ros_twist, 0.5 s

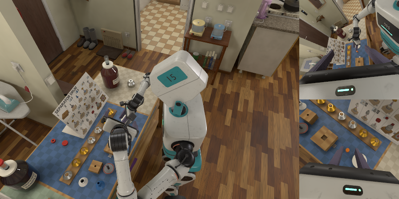R 435 -143 117, 50 10 -86, 19 -98 0, 48. L 355 98 516, 15 -78 -61, -89 17 -43, 128. Camera 197 592 1269, 3 -63 -77, -100 -4 0

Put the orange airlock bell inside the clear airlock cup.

right_twist: {linear: {x: 0.002, y: 0.008, z: -0.021}, angular: {x: 0.00, y: -0.01, z: 0.05}}
right_gripper: {position: 0.048}
left_twist: {linear: {x: 0.000, y: 0.000, z: 0.000}, angular: {x: 0.00, y: 0.00, z: 0.00}}
left_gripper: {position: 0.128}
